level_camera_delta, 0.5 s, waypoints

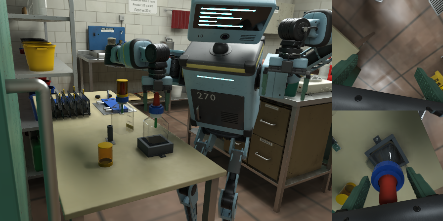R -26 293 1002, 1 100 0, 99 -1 16, 70. L 400 191 876, 0 100 0, 89 0 -45, 110. Base. Camera 472, 1 29 96, 100 -4 0

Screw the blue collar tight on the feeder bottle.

R500500500500472500500 L500500500 B500500500
